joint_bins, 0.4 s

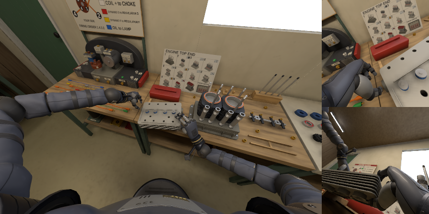R joints 19 43 -69 94 -127 -57 163, 485 -83 89, 78 61 -14, 10 9 99, 40, tips 9 11 124, 23 64 124, 6 68 124, -10 43 56, -22 41 51. L joints 83 49 -106 100 51 -33 68, 592 156 83, 1 -28 -96, -98 18 -6, 22, tips 15 -21 124, 15 -73 125, 6 -44 74, -10 -41 66, -21 -39 60. Torso joints 681. Base. Head 2 49. Camera 130 2 608, 65 2 -76, 3 -100 0

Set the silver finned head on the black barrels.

128 128 128 128 128 128 128 66 128 128 128 128 128 128 128 128 128 128 128 128 128 128 128 123 133 133 134 120 128 140 84 128 133 128 128 124 128 128 128 128 128 128 128 128 128 128 128 128 128 128 128 128
